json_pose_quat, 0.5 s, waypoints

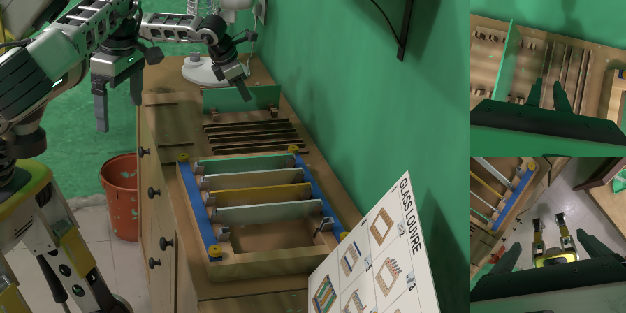R 278 -25 326, 0 0 -100, 0 -100 0, 110. L 299 574 118, 34 33 -88, 59 -80 -8, 23. Base. Camera 908 -1082 941, -31 81 -50, 92 38 5
{"right": {"position": [0.278, -0.025, 0.326], "rotation": [0.000, -1.000, 0.000, 0.000], "gripper": 0.110}, "left": {"position": [0.299, 0.574, 0.118], "rotation": [0.111, -0.924, -0.293, -0.218], "gripper": 0.023}, "base": [0.000, 0.000, 0.000]}

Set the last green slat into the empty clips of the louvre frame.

{"left": {"position": [0.247, 0.673, 0.109], "rotation": [0.080, -0.918, -0.302, -0.245]}}
